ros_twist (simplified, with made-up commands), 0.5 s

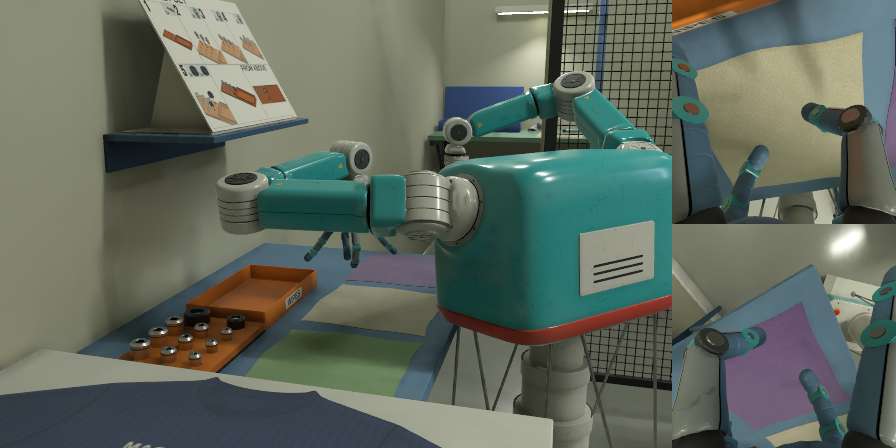R 496 -169 119, 0 0 -100, -84 54 0, 45, tips 0 -29 123, 92 0 112, 0 29 123, -92 0 112. L 362 229 96, 0 0 -100, 95 -32 0, 45, tips 0 29 124, 92 0 112, 0 -29 123, -95 0 110. Base. Camera -841 983 488, 84 -50 -22, -51 -86 -1

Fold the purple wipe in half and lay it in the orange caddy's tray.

right_twist: {linear: {x: 0.044, y: 0.032, z: -0.021}, angular: {x: 0.00, y: 0.01, z: 0.60}}
right_gripper: {position: 0.046}
right_thumb: {thumb_x: 0.000, thumb_y: 0.000, thumb_z: 0.000}
right_index: {index_x: 0.001, index_y: 0.000, index_z: -0.001}
right_middle: {middle_x: 0.000, middle_y: 0.000, middle_z: 0.000}
right_ring: {ring_x: 0.004, ring_y: 0.000, ring_z: 0.003}
left_twist: {linear: {x: 0.019, y: -0.074, z: -0.003}, angular: {x: 0.00, y: 0.00, z: 0.47}}
left_gripper: {position: 0.045}
left_thumb: {thumb_x: 0.000, thumb_y: 0.000, thumb_z: 0.000}
left_index: {index_x: 0.000, index_y: 0.000, index_z: 0.000}
left_middle: {middle_x: 0.000, middle_y: 0.000, middle_z: 0.000}
left_ring: {ring_x: 0.000, ring_y: 0.000, ring_z: 0.000}
cmd_vel: {linear: {x: 0.000, y: 0.000}, angular: {z: 0.000}}
